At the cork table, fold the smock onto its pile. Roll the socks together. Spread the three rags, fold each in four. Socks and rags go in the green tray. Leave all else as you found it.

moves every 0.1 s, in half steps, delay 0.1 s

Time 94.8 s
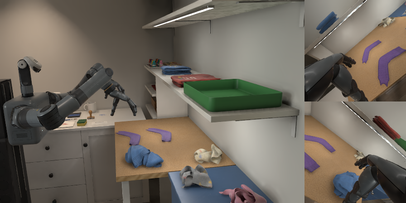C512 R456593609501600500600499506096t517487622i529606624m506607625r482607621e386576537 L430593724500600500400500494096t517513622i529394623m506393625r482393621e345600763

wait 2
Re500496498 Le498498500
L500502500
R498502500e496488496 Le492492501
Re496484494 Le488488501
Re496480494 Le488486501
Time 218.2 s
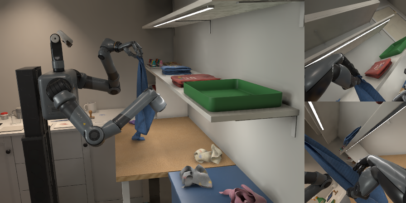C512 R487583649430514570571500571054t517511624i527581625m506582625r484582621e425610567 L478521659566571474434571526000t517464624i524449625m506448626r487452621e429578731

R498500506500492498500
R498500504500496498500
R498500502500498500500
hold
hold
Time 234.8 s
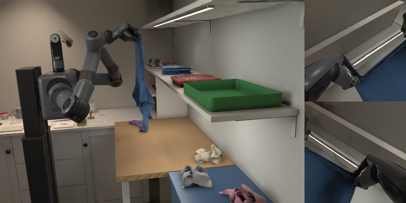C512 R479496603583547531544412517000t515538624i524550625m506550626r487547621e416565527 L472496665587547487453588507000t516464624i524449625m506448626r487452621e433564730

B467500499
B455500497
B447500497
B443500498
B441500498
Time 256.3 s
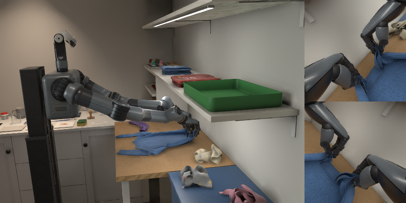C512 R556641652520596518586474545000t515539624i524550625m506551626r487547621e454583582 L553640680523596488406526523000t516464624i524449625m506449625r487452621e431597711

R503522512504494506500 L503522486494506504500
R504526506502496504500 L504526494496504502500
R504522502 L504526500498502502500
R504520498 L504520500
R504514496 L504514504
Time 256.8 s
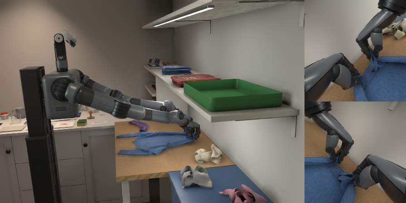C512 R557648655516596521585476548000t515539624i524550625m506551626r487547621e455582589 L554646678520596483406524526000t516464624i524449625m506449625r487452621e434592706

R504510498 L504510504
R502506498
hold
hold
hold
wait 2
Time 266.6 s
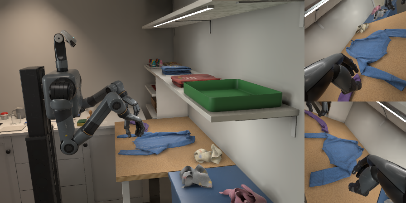C512 R468622603499600500583500555027t517525623i525568625m506568625r485569621e384630598 L459623707500600500407500537026t516475624i525432624m506432624r485431621e362612749

R500498504 L498500500
hold
hold
hold
R500506502500502500500t500495500i500505500m500506500r500505500 L498506498500498500500t500505500i500495500m500495500r500495500e499510488
R500514502500506500500t500490500i501510500m500510500r499510500e481502487 L498512494500494500500t500510500i501490500m500490500r499490500e496518478
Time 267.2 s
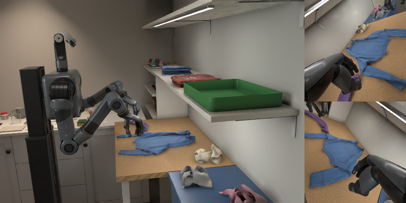C512 R468622604500600500583500555027t517525623i525568625m506568625r485569621e384630598 L459623707500600500407500537026t516475624i525432624m506432624r485431621e362612749

R498524504500510500500e470502472 L495518490500492500500e492518475
R498530506500512500500e460500465 L491524485500492500500e485514479
R495538508500516500500e452498467 L489532481500488500500e479512479
R491544513500520498500e446494468 L486538477500486500500e477512478
R489544517500520498500e446494470 L484538475500486500500e473512478
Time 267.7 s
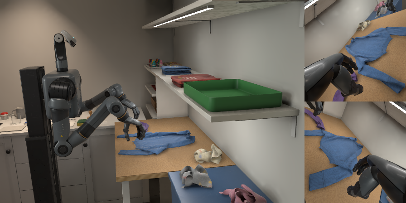C512 R468629606499600500588501547046t517516623i526578625m506578625r485578621e375630592 L457628704500600500405500530045t516484624i526422624m506422624r485421621e358616743

R489542521500520500500e454490473 L482536475500488500500
R484536525502520500500e460490475 L478534472500488500500
R480532527502518500500e462490473 L476530472500490500500
R474524530500516500500e468490474 L472526474500492500500
R470516534500514500500e472488472 L472520474500494500500
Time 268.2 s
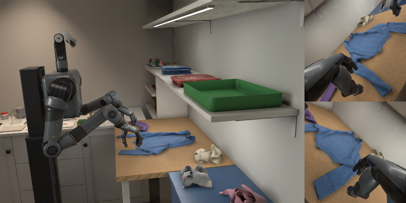C512 R464639612500600500596500529046t517515623i526578625m506578625r485578621e363628584 L452638697500600500402500518046t516484624i526422624m506422624r485421621e351619737

R466514534500510500500e474488472 L474518476500496500500e470506472
R466514532500510500500e478490472 L475520478500496500500e468508466
R468520530500514500500e482490477 L475524478500494500500
R472528526500516500500e476490494 L479528479500492500500
R479530519500514500500e476492504 L485528483500490500500
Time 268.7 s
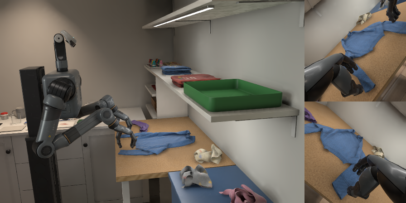C512 R455644621500600500599500517046t517515623i526578625m506578625r485578621e357625577 L445644691500600500401500513046t516484624i526422624m506422624r485421621e342620730

R487528513502512500500e488494495 L491524489500490500500
R493524508500508500500e494496494 L494520494500492500500
R498518504500506500500e496498500 L498514494500494500500
R498510502e496498502
L500502500
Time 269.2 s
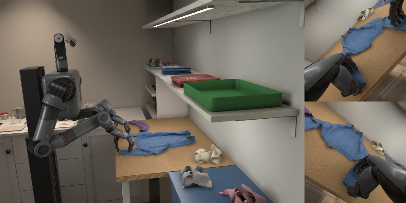C512 R452651624501600500600499507046t517515623i526578625m506578625r485578621e353623577 L443650688500600500400500505046t516484624i526422624m506422624r485421621e338620725

hold
hold
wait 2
R500500498
R500502496 L500500498
R500502496
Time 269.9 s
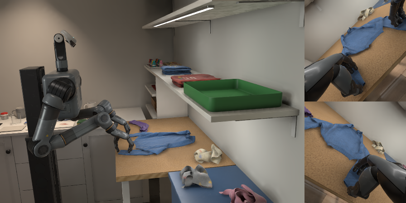C512 R451651624500600500600500506046t517515623i526578625m506578625r485578621e353623577 L443650688500600500400500504046t516484624i526422624m506422624r485421621e338620725

hold
hold
hold
L500502500
R500504500 L500504500
L500504500m500499501
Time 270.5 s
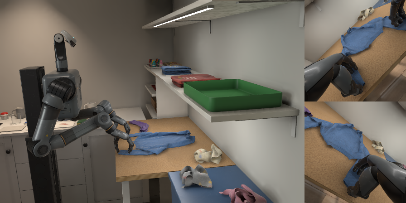C512 R451652623500600500600500506046t517515623i526578625m506578625r485578621e352623576 L443650687500600500400500504046t516484624i526422624m506422624r485421621e338620725

R500504500 L500506500
R500506500
hold
hold
Rt500505500i500496500m500496500r500496500 Lt501495500i500504500m500504500r500504500
Ri500495500 Lm500505500
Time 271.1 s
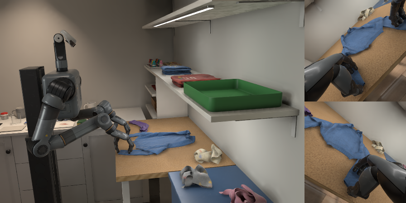C512 R452652623501600500600499506046t517515623i526578625m506578624r485578621e352623576 L443651687501600500400501504046t516485624i526422624m506423624r485421621e338620725

Rt500505500m500495500r500495500 Lt500495500i500505500r500505500
Rt500504500i500495500m500495500r500496500 Lt500495500i500504500m500505500r500504500
Rt500504500i500495500r500496500 Lt500495500i500504500m500505500r500504500
Ri500495500m500495500r500496500 Li500504500r500504500
Rt500503500i500495500m500495500r500496500 Lt500495500i500504500m500505500r500504500
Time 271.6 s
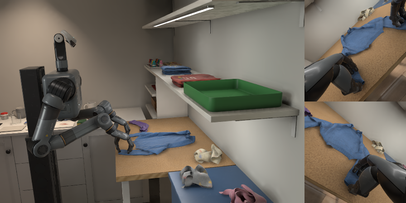C512 R452652623501600500600499506036t517522623i526573625m506574625r485572621e352623576 L443651687501600500400501504034t517478624i526428624m506426624r485428621e338620725

R498506500t500504500i499494500m500495500r500496500 Lt500495500i500504500m500505500r500504500
Rm500495500r500496500 Lt500495500i500504500m500500501r500504500
Rt500504500i499493500m500495500r500496500 Lt500495500i500504500m500499500r500504500
R496506500t500504500i500498499m500495500r500496500 Lt500495500i500505500r500504500
Rm500495500r500496500 Lt500495500i500505500r500504500
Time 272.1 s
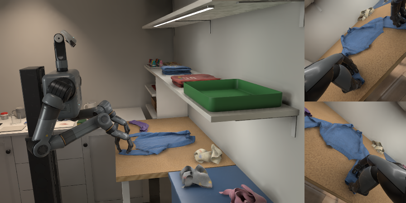C512 R452652624501600501600499506027t517526624i526571625m506568625r486567621e352623576 L443651687501600500400501504024t517472624i525433625m506428625r486433621e338620725

Rt500504500m500495500r500496500 Lt500495500i500505500r500504500
R498504500t499504500m500497500r500496500 Lt500495500i500505500r500504500
Rt499504500m500499499r500496500 L498506500t500495500i499505500r500504500
Rt500504500i500501500r500496500 Lt500494500i499506500r500504500
Rt500504500r500496500 Lt500494500i499506500r500504500
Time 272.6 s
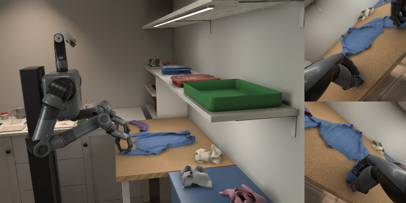C512 R452652623501600500600499506019t517532624i526569624m506565625r486560621e352623576 L443651687501600500400501504014t517464624i525440625m506428624r486440621e338620725

R498506500t500504500r500496500 Lt500494499i499507499r500504500
Rt500504500m500501500r500496500 L498504500t500493499i499508499r500504500
R498504500t500505500i500501500r500495500 Lt500494498i500506498r500499500
Rr500495500 L498506500t502483493i499512495m500504499
Rt500506499r500495500 Lt504472487i498519492m500509498r500499500
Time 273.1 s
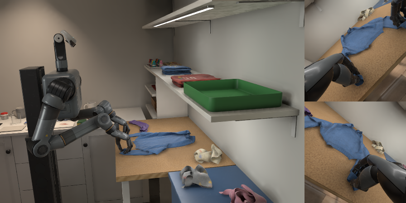C512 R452652623501600500600499506015t517537624i526570624m506566624r487554621e352623576 L443651687501600500400501504007t516459624i524444626m506427624r487445621e338620725

R500506500t500506499i500501500r500495500 Lt505468484i498522490m500510497
Lm500507498
R500504500t500504500
Rt500503500 Li498523490
Rt500503499r499507500
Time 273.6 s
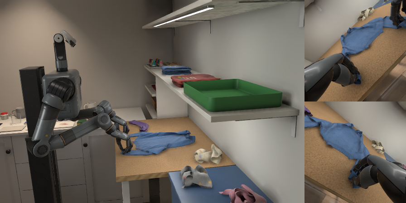C512 R452652623501600500600499506009t517543623i526571624m506566624r487548621e352623576 L443651687501600499400501504000t513453622i524443626m506435622r487444621e338620725

R500506500t502513495i499493499m500496499r499516500
Rt503522489i499487497m500493498
Rt504525486i499484496m500491497r499509500 L500504500
R498504500t503520488
hold
